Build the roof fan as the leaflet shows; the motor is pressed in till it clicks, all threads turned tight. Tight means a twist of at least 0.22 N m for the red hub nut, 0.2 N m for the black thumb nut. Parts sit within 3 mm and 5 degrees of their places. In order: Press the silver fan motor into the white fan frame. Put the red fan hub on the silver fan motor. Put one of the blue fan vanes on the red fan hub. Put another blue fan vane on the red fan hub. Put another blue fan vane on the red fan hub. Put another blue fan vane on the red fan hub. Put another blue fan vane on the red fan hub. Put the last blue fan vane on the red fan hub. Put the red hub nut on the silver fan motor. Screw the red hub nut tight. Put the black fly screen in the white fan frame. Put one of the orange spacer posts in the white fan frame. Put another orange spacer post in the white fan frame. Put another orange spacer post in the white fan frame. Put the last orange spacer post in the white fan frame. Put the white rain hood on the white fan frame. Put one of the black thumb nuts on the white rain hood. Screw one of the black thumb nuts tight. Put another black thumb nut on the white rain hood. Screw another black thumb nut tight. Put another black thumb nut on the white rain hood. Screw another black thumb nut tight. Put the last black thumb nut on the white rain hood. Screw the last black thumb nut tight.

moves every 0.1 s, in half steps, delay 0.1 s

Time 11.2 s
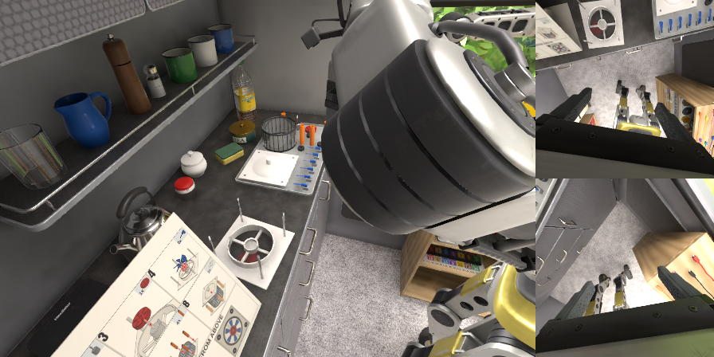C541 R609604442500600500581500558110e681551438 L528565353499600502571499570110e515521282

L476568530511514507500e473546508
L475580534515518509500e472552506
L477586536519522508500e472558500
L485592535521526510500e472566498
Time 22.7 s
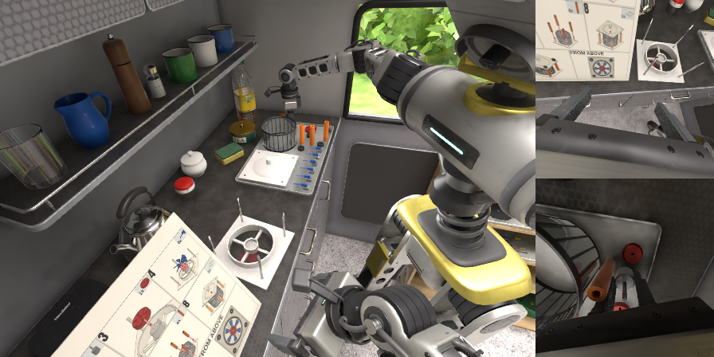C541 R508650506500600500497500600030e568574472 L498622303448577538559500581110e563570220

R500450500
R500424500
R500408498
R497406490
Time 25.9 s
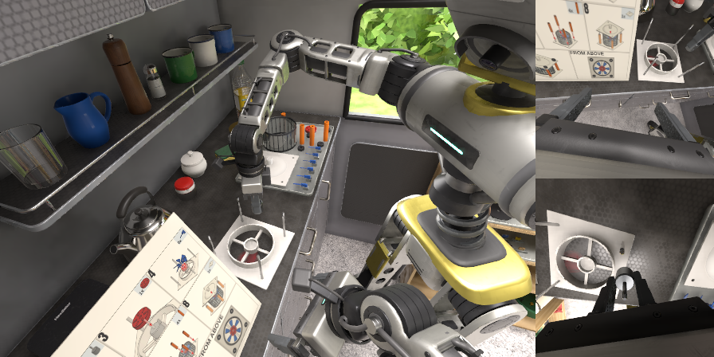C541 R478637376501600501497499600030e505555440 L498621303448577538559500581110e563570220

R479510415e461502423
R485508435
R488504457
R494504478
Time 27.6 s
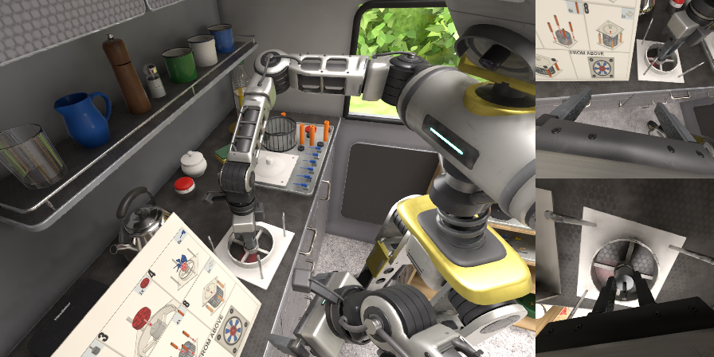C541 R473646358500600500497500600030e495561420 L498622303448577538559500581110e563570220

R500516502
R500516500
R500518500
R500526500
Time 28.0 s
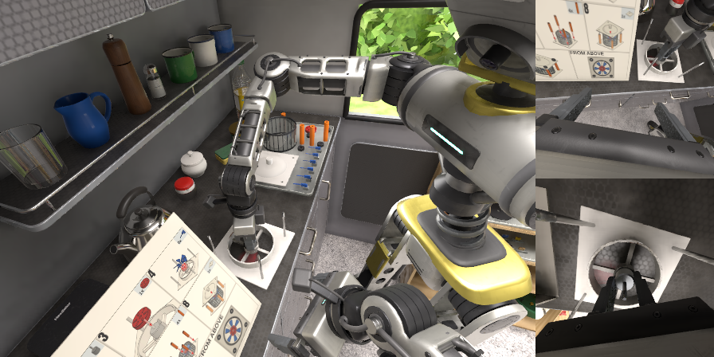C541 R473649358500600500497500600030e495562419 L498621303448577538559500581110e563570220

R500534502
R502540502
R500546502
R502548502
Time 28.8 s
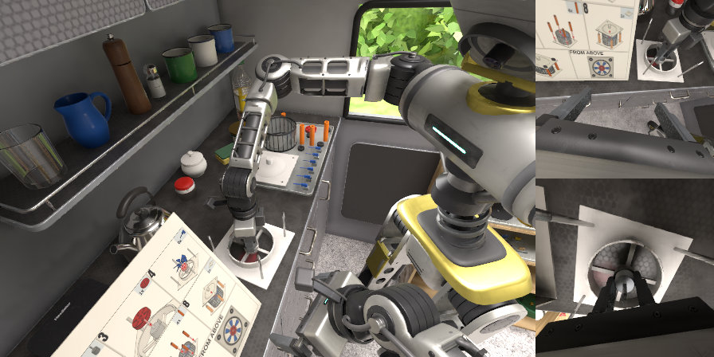C541 R473650358500600500497500600031e495564419 L499621303448576538559500581110e563570220

R502522502e500502498
R502510502e500500502
R502498502
R502494500
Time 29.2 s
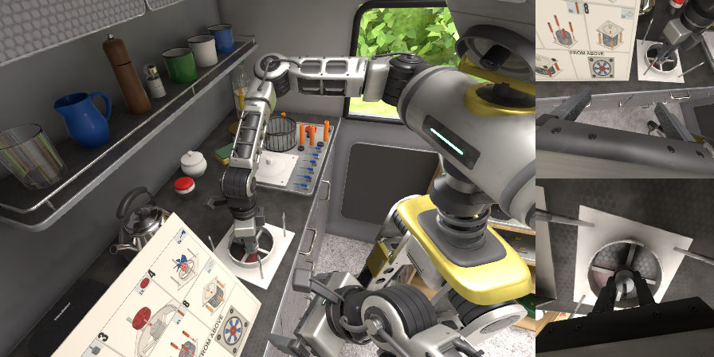C541 R473650358500600500497500600030e495563419 L498622303448577538559500581110e563570220

R500490500
R500490500
hold
hold
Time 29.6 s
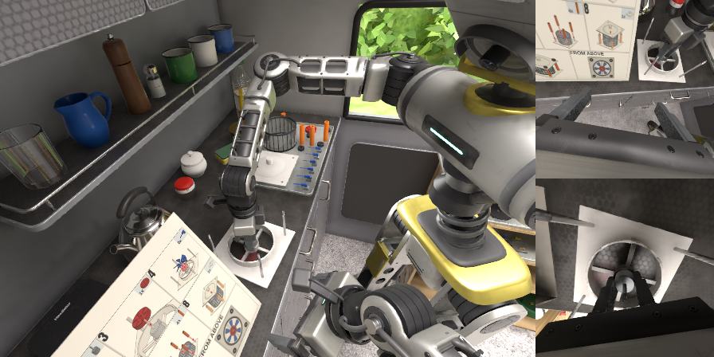C541 R473649359500600500497500600030e495562419 L498621303448577538559500581110e563570220

R500496498
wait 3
R503494510
R508492519
R510494527
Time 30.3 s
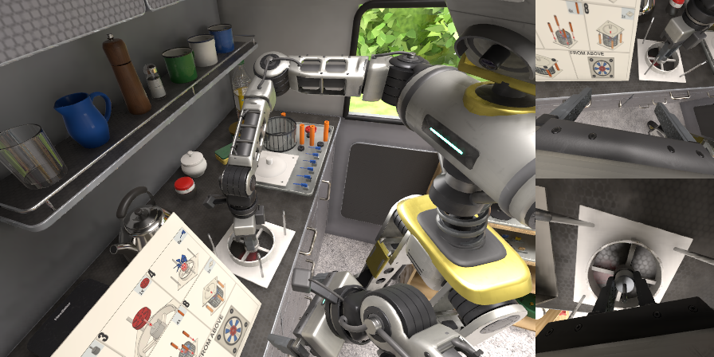C541 R474648359500600500497500600030e495562420 L498621303448577538559500581110e563570220

R510496527
R510496527
R510496523
R507498515
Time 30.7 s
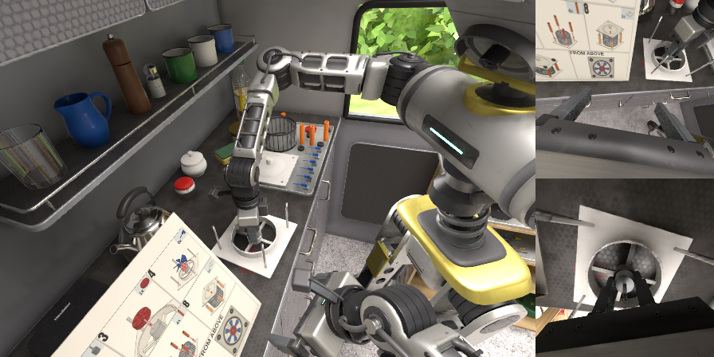C541 R476648365500600500497500600030e497561426 L498621303448577538559500581110e563570220

hold
hold
hold
R500502500
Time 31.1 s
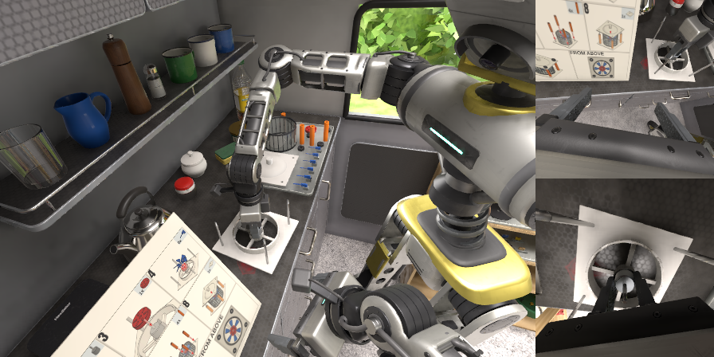C541 R477648367500600500497500600030e498561428 L498622303448577538559500581110e563570220

R500506500
R500508500
R500510500500500500513
hold
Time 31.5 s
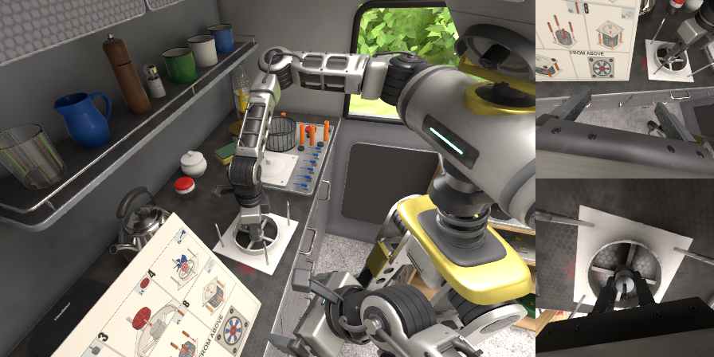C541 R476649367500600500497500600030e498561427 L498622303448577538559500581110e563570220

hold
hold
R500498500
R500480500
R500458500
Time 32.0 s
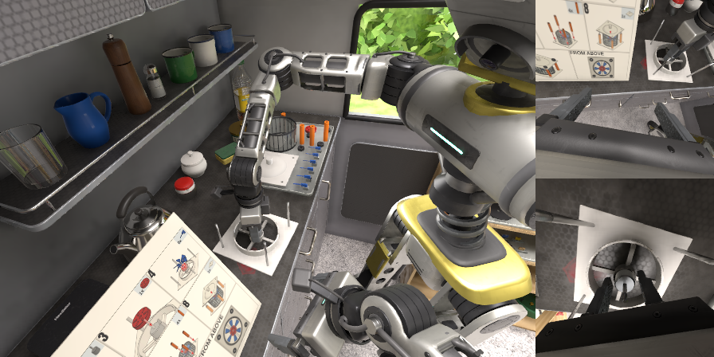C541 R476649367500600500497500600043e497562427 L498622303448577538559500581110e563570220

R500434500e509462515
R502420504500500500516e511454515
R507434517500498500500
R515460535500494500500
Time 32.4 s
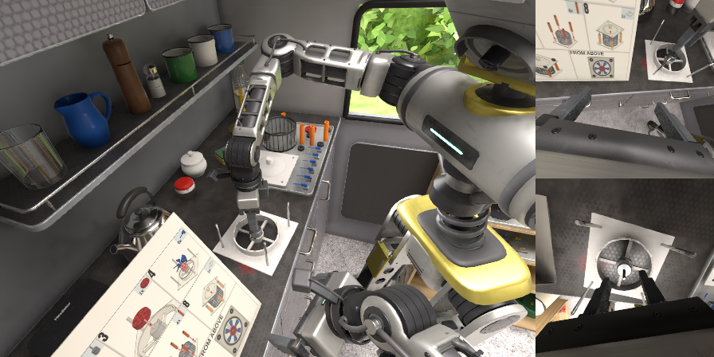C541 R477634367500600500497500600059e499555430 L498621303448576538559500581110e563570220

R522486550500492500500
R525500562500490500500
R531502578500488500500
R538498589500486500500
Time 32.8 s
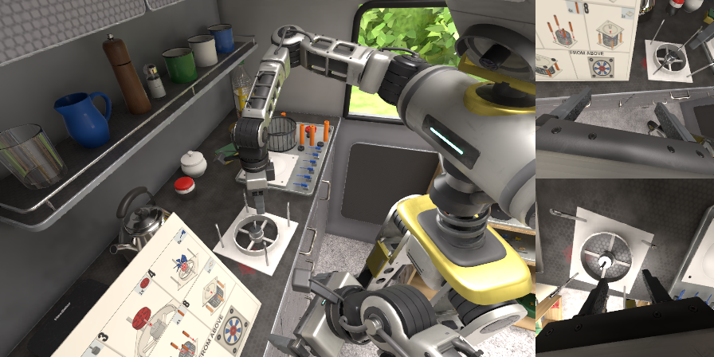C541 R482632379500600500490500600059e506553441 L498622303448577538559500581110e563570220

R540496595500484500500
R542498597502484498500
R540498597502484498500
R540496597502484500500
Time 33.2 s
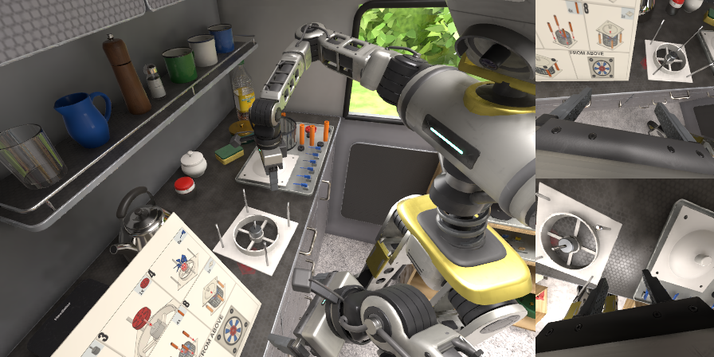C541 R490631400500600500478500598059e523556459 L498622303448577538559500581110e563570220

R542496597500484500500
R540498597500486500500
R540498597502486500500
R540496597502484500500e614544515
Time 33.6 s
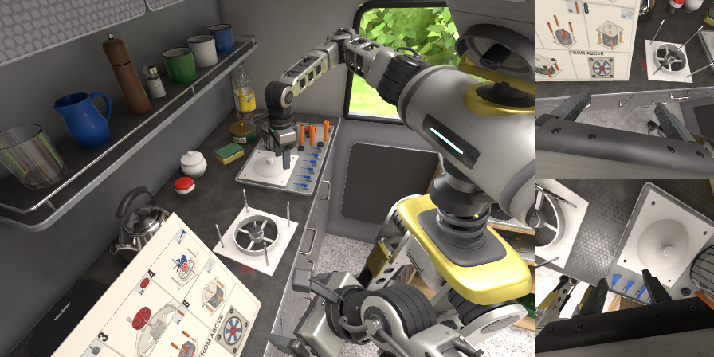C541 R499630422500600499467501595059e547564471 L498621303448577538559500581110e563570220

R540496599502484498500e607550503
R540496599500484498500
R540498597500484500500
R540498597502484500500
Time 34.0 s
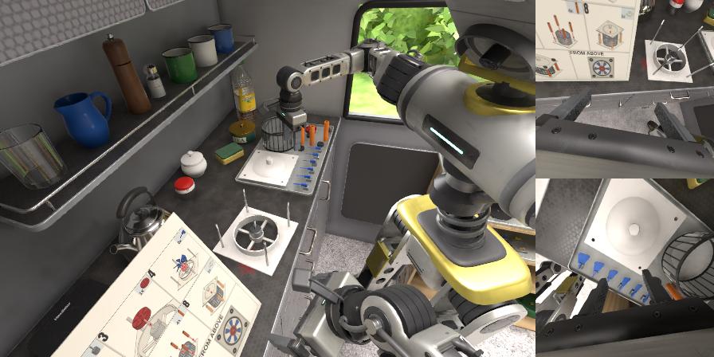C541 R507629443500600499456501590059e571574472 L498621303448577538559500581110e563570220

R538496591502486500500e563514485
R533496582502488500500e549510486
R528498566502488500500e535506489
R525500556502490500500e525506490
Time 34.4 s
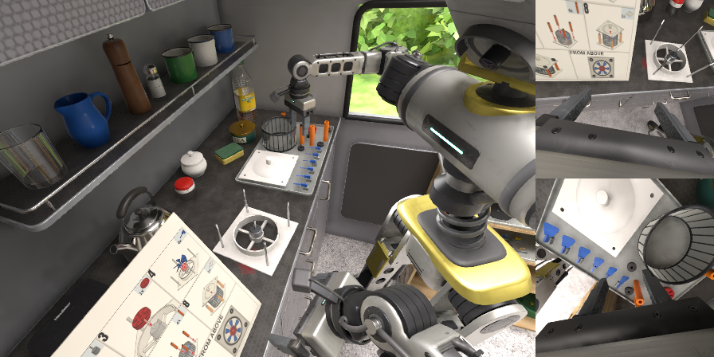C541 R515628462500600500447500585059e586577469 L498621303448577538559500581110e563570220

R528500566500490500500e525504490
R531502580500488500500e527502490
R536510589500486500500e521498492
R538522591502484500500e514498495
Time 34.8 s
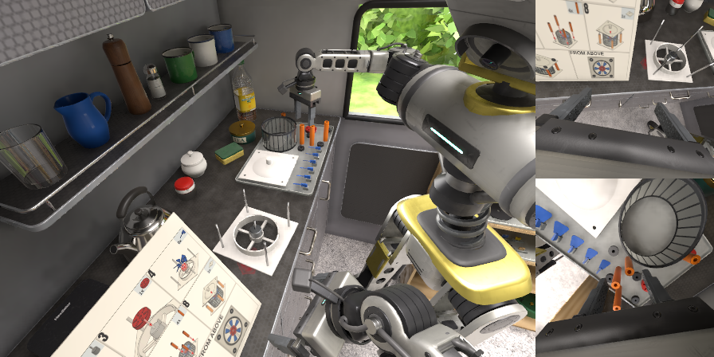C541 R521629478500600499440500580059e592578467 L498621303448577538559500581110e563570220

R535538583502486500500e510502495
R532552574502488500500e502506498
R523550558502490500500
R515540541500494500500
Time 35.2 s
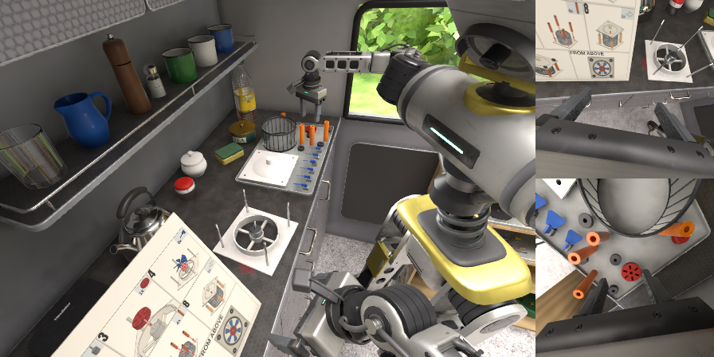C541 R528638495500600500433500574059e594578466 L498622303448577538559500581110e563570220

R508524519
R502512506502498500500
R500506500
R500502500500500500500
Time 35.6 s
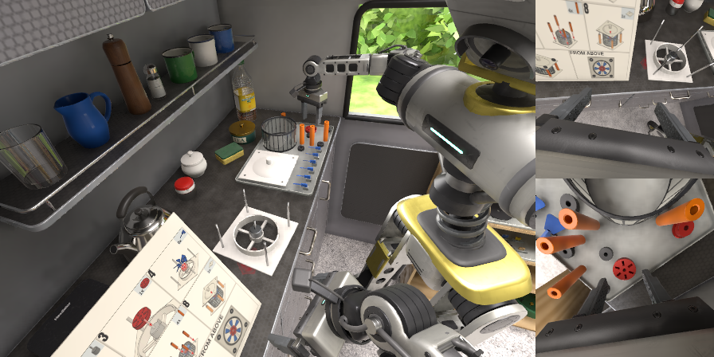C541 R530643499500600500431500572059e593579466 L498621303448577538559500581110e563570220

R500500500
hold
hold
R500516498
R500530498
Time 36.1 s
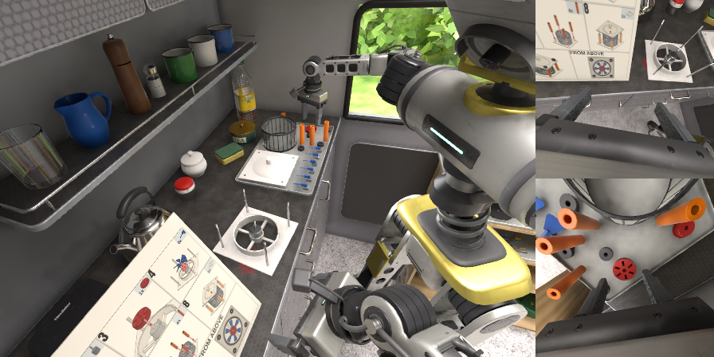C541 R530643499500600500431500572059e593579466 L498622303448577538559500581110e563570220

R498538500
R498538500e494514499
R500532498
R500524498
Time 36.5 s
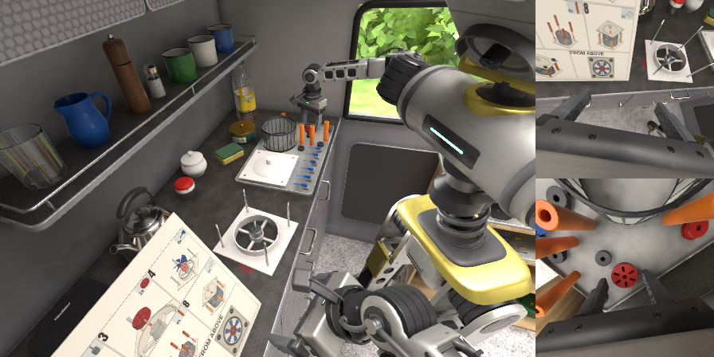C541 R529650499500600500431500572059e592581466 L498621303448577538559500581110e563570220

R500512500
hold
hold
R500500500500500500460
R500500500500500500460
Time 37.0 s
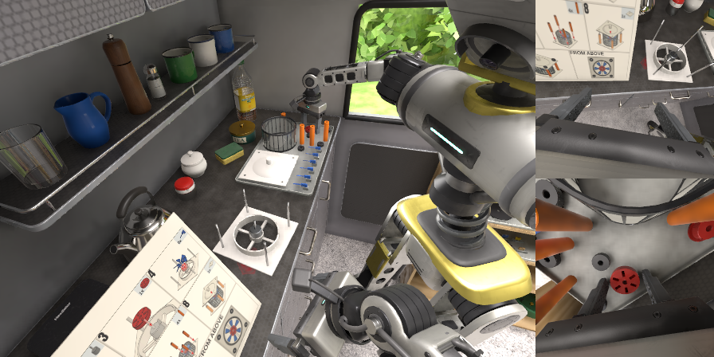C541 R529653499500600500431500572059e591582466 L498622303448577538559500581110e563570220

R500500500500500500460
R500500500500500500490
R502500500500500500490
R502500500500500500490
R500500500
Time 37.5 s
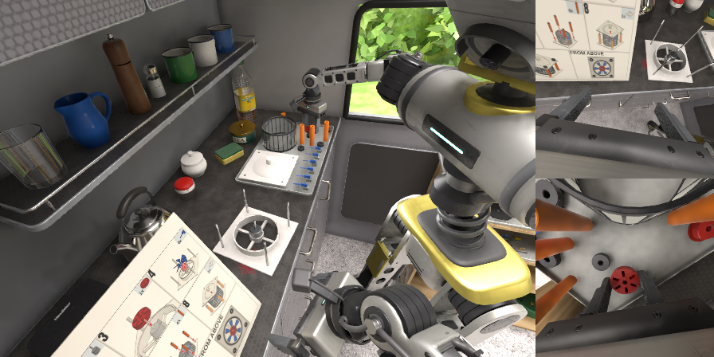C541 R529654499500600500431500572046e592582466 L498622303448577538559500581110e563570220

hold
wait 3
R500480500
R498456498
R492438481500498500500
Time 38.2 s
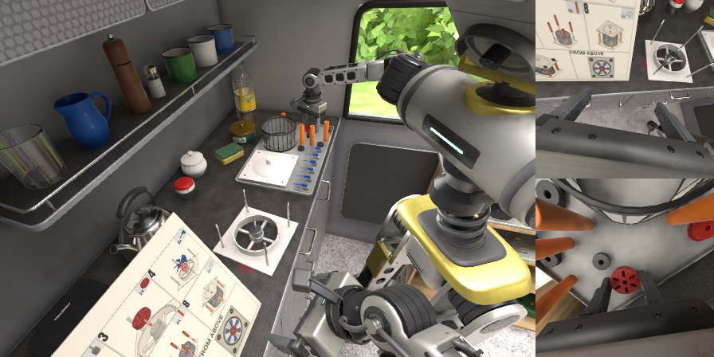C541 R529652499500600500431500572046e592581466 L498622303448577538559500581110e563570220

R485430459500496500500e514490497
R477426444500496500500e508490499
R475428438500494500500e500490502
R473444438500494498500e492494505
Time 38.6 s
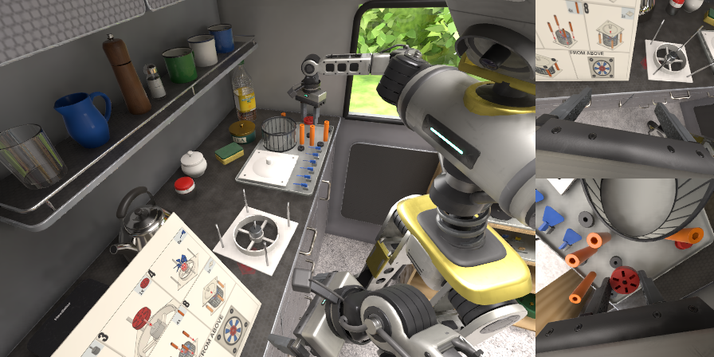C541 R526637491500600500429499571046e594578466 L498622303448577538559500581110e563570220

R475464440498494498500
R477482446498496500500
R480496452500496500500
R480502455500496500500
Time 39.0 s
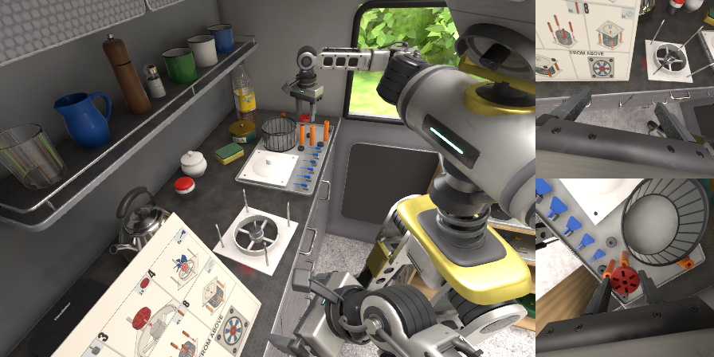C541 R521628478500600500426500568046e592577467 L498622303448577538559500581110e563570220

R480502453498496500500
R477500446498494500500e481500508
R475500436500494500500e473502508
R467502422500494500500e461500511
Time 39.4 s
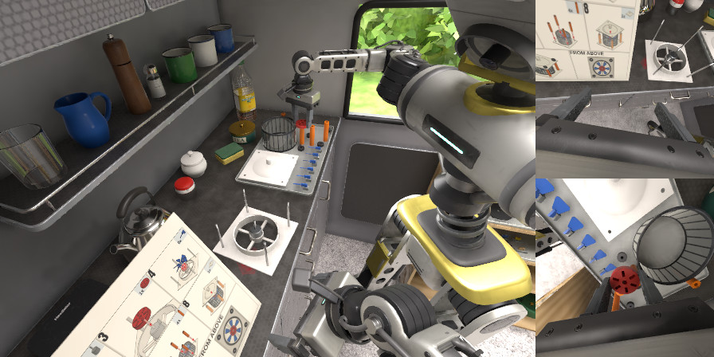C541 R517628467500600500424500565046e589576469 L498622303448577538559500581110e563570220

R460502411500492500500
R460504407500490500500
R462504405498490500500
R462502405498492500500
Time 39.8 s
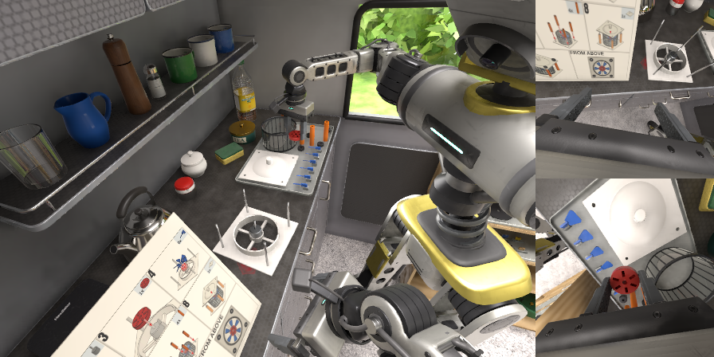C541 R509629449500600501420500560046e577574472 L498622303448577538559500581110e563570220

R460502405498492500500
R460504405498492500500
R460502403500492502500
R460502403500492502500
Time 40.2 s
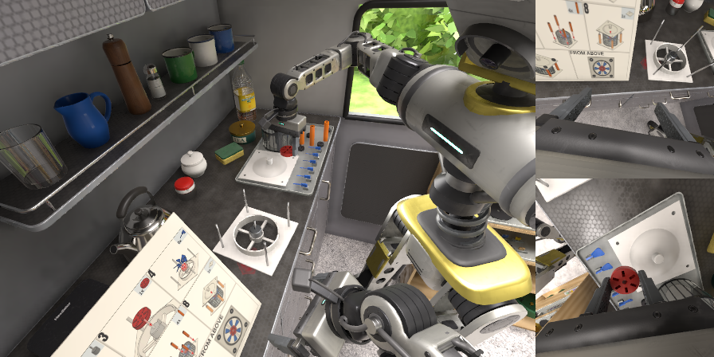C541 R501630428501600500417500555046e557567472 L498622303448577538559500581110e563570220

R460502405498490500500
R460502405498490500500e390460453
R460502405498492500500e395460445
R458502405500492500500e400468434
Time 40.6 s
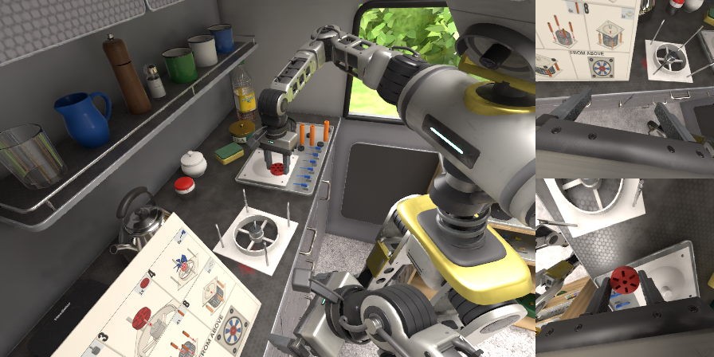C541 R493630407500600500413500549046e532559465 L498621303448577538559500581110e563570220

R460504405500490500500e407478425
R460502405498490502500
R460502407498492502500
R465502413498492500500
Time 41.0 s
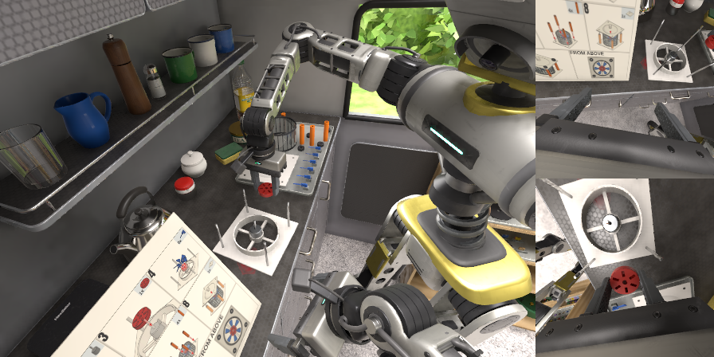C541 R484631386500600500410500543046e511553448 L498621303448577538559500581110e563570220

R470502424500492500500
R477502444
R483502463500498500500
R491502483498498500500
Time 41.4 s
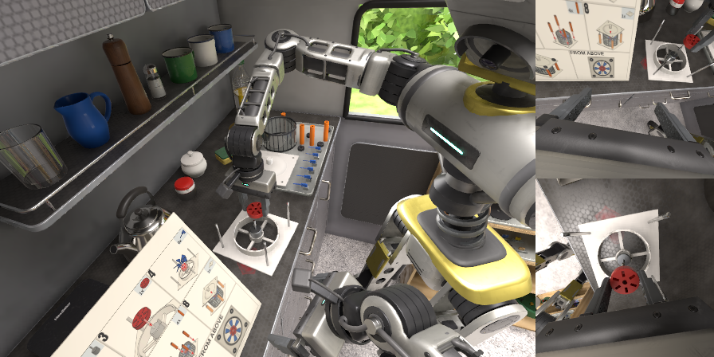C541 R478632369500600501408500539046e501553433 L498622303448577538559500581110e563570220

R498504496
R500504500
hold
R500502500
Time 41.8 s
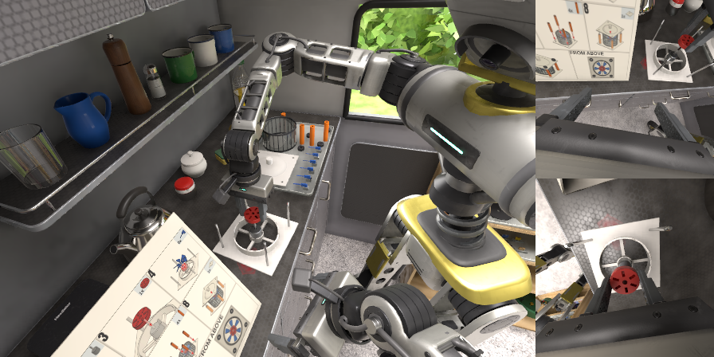C541 R477632367500600500408500538046e500554431 L498621303448577538559500581110e563570220

hold
hold
hold
R500508500e498498494
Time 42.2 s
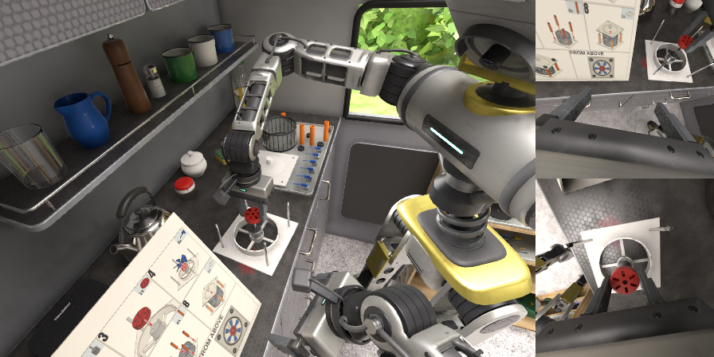C541 R477633367500600500408500538046e500554431 L498622303448577538559500581110e563570220

R500518502500502500500e498498494
R500516502e498504496
R500510500
R500510500
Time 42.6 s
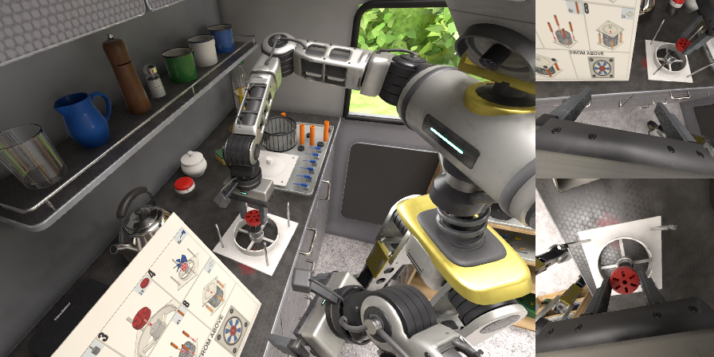C541 R477635367500600500408500539046e499554430 L498621303448577538559500581110e563570220

R500512500
R500516500
R500522500
R500528500
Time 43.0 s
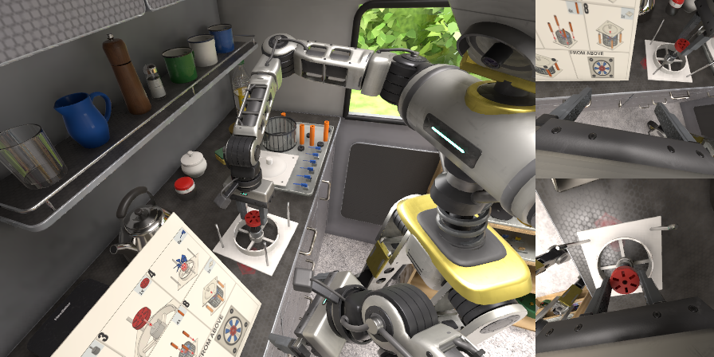C541 R477636367500600500408500539046e499555430 L498621303448576538559500581110e563570220

R500534500
hold
hold
R500518500
R500506500
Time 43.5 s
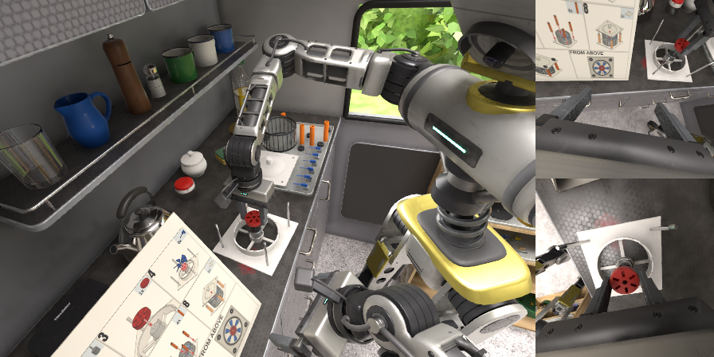C541 R477636367499600500408500539046e499555430 L498621303448576538559500581110e563570220

R498502502
hold
R498500500
hold
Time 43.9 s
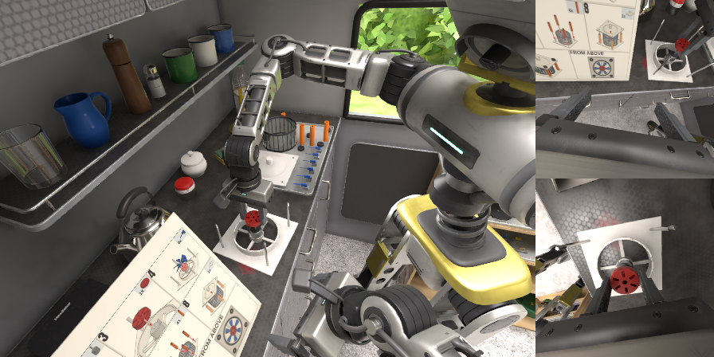C541 R476636367500600500408500539046e499555431 L498622303448577538559500581110e563570220

R500502498
R502502498
R504500498
R504500500
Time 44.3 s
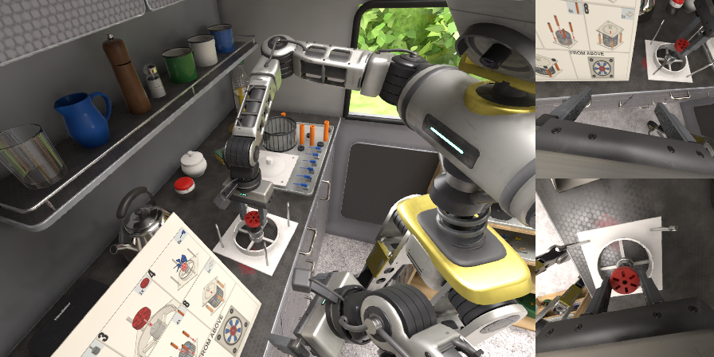C541 R476636367500600500408500539046e499555430 L498621303448577538559500581110e563570220

hold
R502500504
hold
R498500504
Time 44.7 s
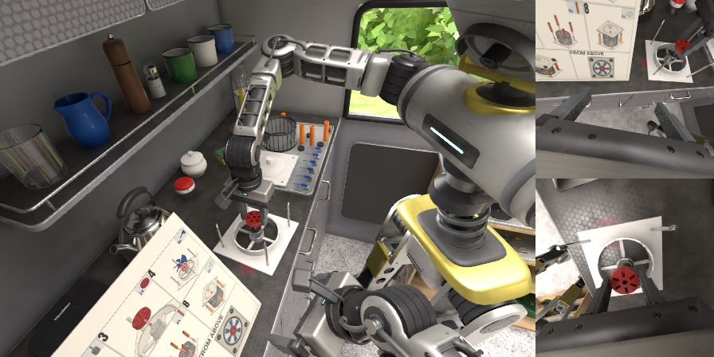C541 R477636367500600500408500539046e499555431 L498621303448577538559500581110e563570220

R496502502
hold
R498502498
R500502498
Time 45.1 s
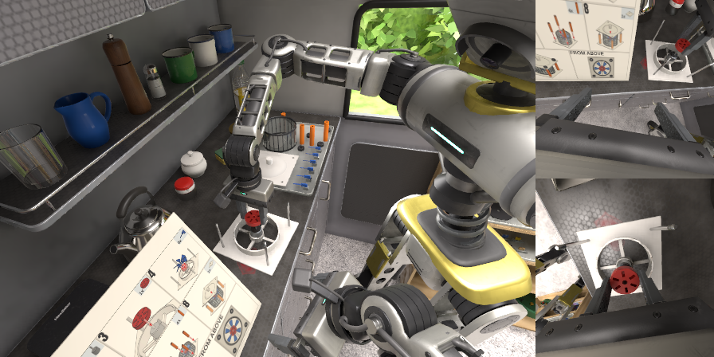C541 R477636367500600500408500539046e499555431 L498621303448577538559500581110e563570220

R500504498
R502506498
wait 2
R500504498
R500502498
R500502500
R498502502
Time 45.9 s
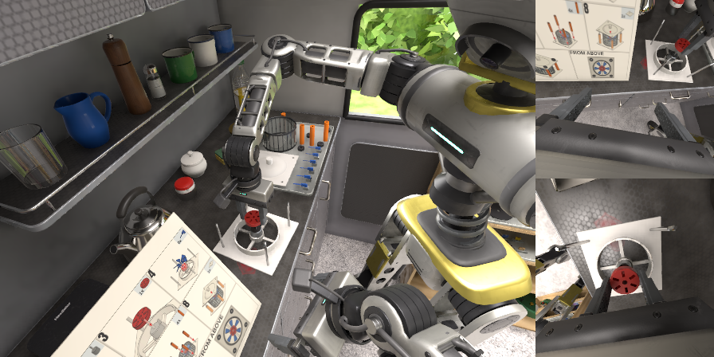C541 R476636367500600500408500539046e499555431 L498622303448577538559500581110e563570220

R496500502
R496500500
R498502496
R500502496
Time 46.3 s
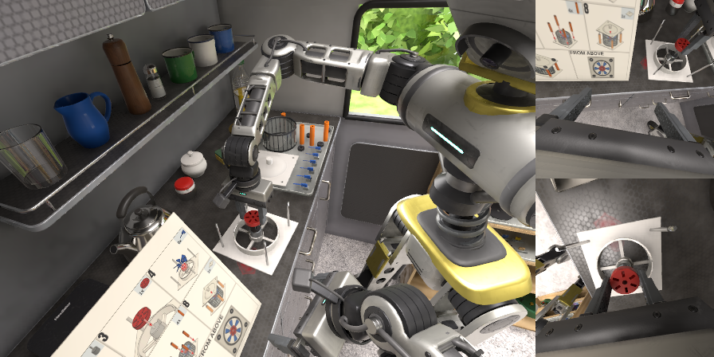C541 R476636367500600500408501539046e499555431 L498621303448577538559500581110e563570220

R502502496
R504502496
hold
R504500498
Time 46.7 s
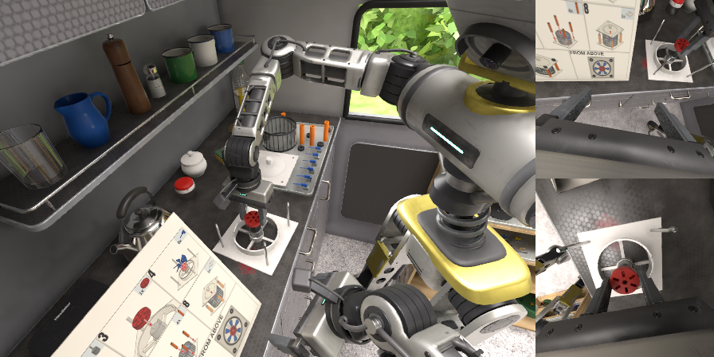C541 R476636367500600500408500539046e499555430 L498621303448577538559500581110e563570220

R506500500
hold
R502502504
R500502506
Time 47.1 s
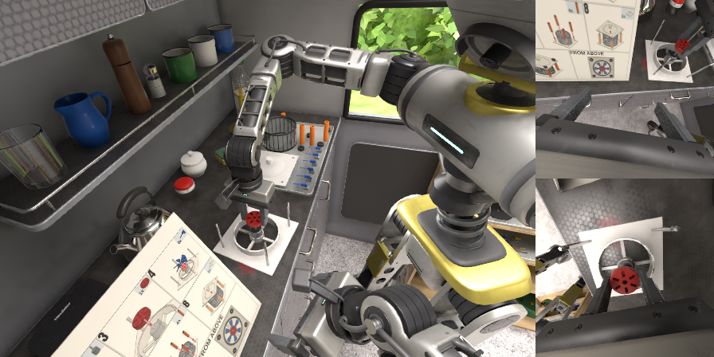C541 R477636366500600500408500539046e499555430 L498621303448577538559500581110e563570220

hold
R498502504
R496502504
hold
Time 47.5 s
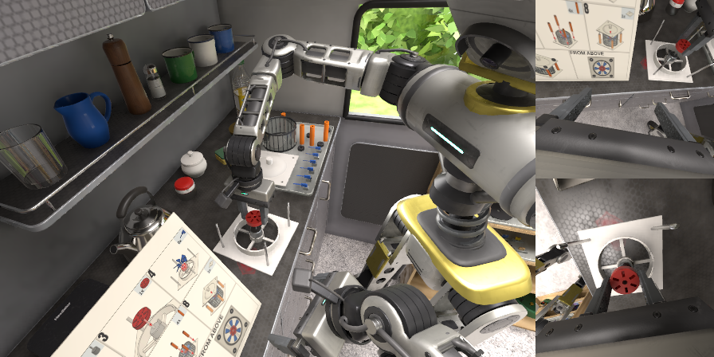C541 R477636367500600500408500539046e500555431 L498621303448577538559500581110e563570220

R494502500
hold
R498502498
R502502496
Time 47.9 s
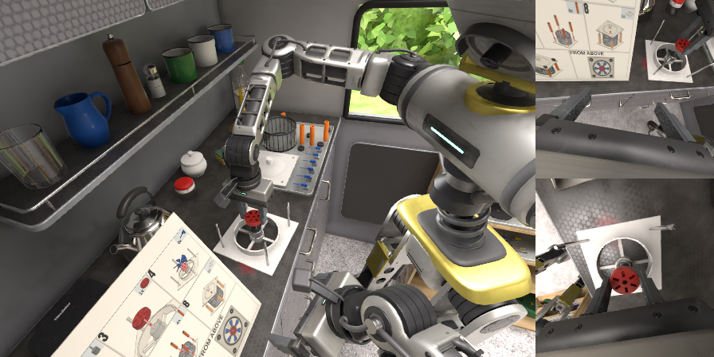C541 R476636368500600500408501539046e499556431 L498621303448577538559500581110e563570220

R502504496
R502506498
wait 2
R500504498
R500502498
R498502500
R496502502
